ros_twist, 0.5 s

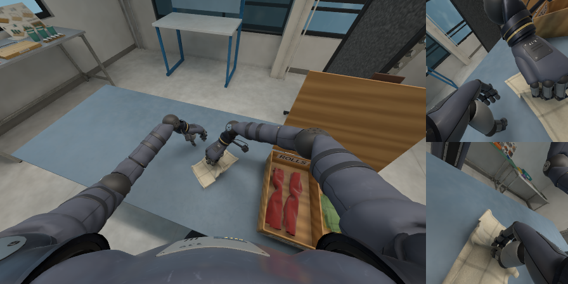R 480 -10 36, 4 6 -100, -63 78 2, 0, tips 17 43 123, 21 58 126, 4 56 125, -13 52 122, -27 53 110. L 584 76 78, -8 -7 -99, -63 78 0, 43, tips 15 -18 124, 21 -76 125, 4 -76 125, -12 -77 122, -28 -79 109. Base. Head 0 54. Camera 123 0 717, 58 0 -81, 0 -100 0

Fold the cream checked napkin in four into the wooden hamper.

right_twist: {linear: {x: -0.002, y: -0.001, z: 0.042}, angular: {x: 0.04, y: -0.11, z: 0.00}}
right_gripper: {position: 0.000}
right_thumb: {thumb_x: 0.000, thumb_y: 0.000, thumb_z: 0.000}
right_index: {index_x: 0.000, index_y: 0.000, index_z: 0.000}
right_middle: {middle_x: 0.000, middle_y: 0.000, middle_z: 0.000}
right_ring: {ring_x: 0.000, ring_y: -0.002, ring_z: -0.002}
right_little: {little_x: 0.000, little_y: -0.002, little_z: 0.000}
left_twist: {linear: {x: 0.000, y: 0.000, z: 0.000}, angular: {x: 0.00, y: 0.00, z: 0.00}}
left_gripper: {position: 0.043}
left_thumb: {thumb_x: 0.000, thumb_y: 0.000, thumb_z: 0.000}
left_index: {index_x: 0.000, index_y: 0.000, index_z: 0.000}
left_middle: {middle_x: 0.000, middle_y: 0.000, middle_z: 0.000}
left_ring: {ring_x: 0.000, ring_y: 0.000, ring_z: 0.000}
left_little: {little_x: 0.000, little_y: 0.000, little_z: 0.000}
cmd_vel: {linear: {x: 0.000, y: 0.000}, angular: {z: 0.000}}
head: {pan: 0.00, tilt: 0.00}
